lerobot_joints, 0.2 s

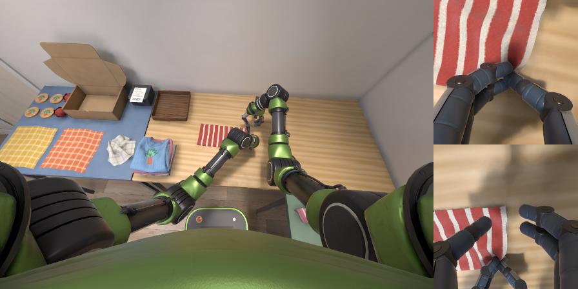R joints 5 25 77 40 -97 99, 623 -197 64, 0 0 -100, -12 -99 0, 31, tips 0 -25 145, 12 23 146, -12 24 147. L joints -42 13 85 18 -59 120, 508 -155 27, 37 3 -93, 1 -100 -3, 0, tips 0 6 145, 12 -1 146, -12 -2 146. Torso joints 643. Base. Head 0 63. Camera 97 -1 829, 45 0 -89, 0 -100 0
{"right_j1.pos": 4.8, "right_j2.pos": 24.6, "right_j3.pos": 76.6, "right_j4.pos": 40.2, "right_j5.pos": -97.2, "right_j6.pos": 98.8, "right_grip.pos": 25, "right_thumb_x.pos": 0.0, "right_thumb_y.pos": -25.0, "right_thumb_z.pos": 145.5, "right_index_x.pos": 11.5, "right_index_y.pos": 23.3, "right_index_z.pos": 146.2, "right_middle_x.pos": -11.5, "right_middle_y.pos": 23.8, "right_middle_z.pos": 146.9, "left_j1.pos": -42.3, "left_j2.pos": 12.6, "left_j3.pos": 85.3, "left_j4.pos": 17.9, "left_j5.pos": -58.6, "left_j6.pos": 120.4, "left_grip.pos": 0, "left_thumb_x.pos": 0.0, "left_thumb_y.pos": 6.2, "left_thumb_z.pos": 144.6, "left_index_x.pos": 11.5, "left_index_y.pos": -1.4, "left_index_z.pos": 146.3, "left_middle_x.pos": -11.5, "left_middle_y.pos": -2.5, "left_middle_z.pos": 146.0, "t1.pos": 643.1, "forward.pos": 0.0, "left.pos": 0.0, "turn_left.pos": 0.0, "pan.pos": 0.0, "tilt.pos": 63.0}

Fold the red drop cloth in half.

{"right_j1.pos": 4.8, "right_j2.pos": 24.6, "right_j3.pos": 76.6, "right_j4.pos": 40.2, "right_j5.pos": -97.2, "right_j6.pos": 98.8, "right_grip.pos": 25, "right_thumb_x.pos": 0.0, "right_thumb_y.pos": -25.1, "right_thumb_z.pos": 145.4, "right_index_x.pos": 11.5, "right_index_y.pos": 24.0, "right_index_z.pos": 146.7, "right_middle_x.pos": -11.5, "right_middle_y.pos": 23.9, "right_middle_z.pos": 147.1, "left_j1.pos": -42.3, "left_j2.pos": 12.5, "left_j3.pos": 85.2, "left_j4.pos": 17.9, "left_j5.pos": -58.3, "left_j6.pos": 120.4, "left_grip.pos": 0, "left_thumb_x.pos": 0.0, "left_thumb_y.pos": -22.5, "left_thumb_z.pos": 125.8, "left_index_x.pos": 11.5, "left_index_y.pos": 21.8, "left_index_z.pos": 131.8, "left_middle_x.pos": -11.5, "left_middle_y.pos": 20.2, "left_middle_z.pos": 132.6, "t1.pos": 643.1, "forward.pos": 0.0, "left.pos": 0.0, "turn_left.pos": 0.0, "pan.pos": 0.1, "tilt.pos": 63.0}
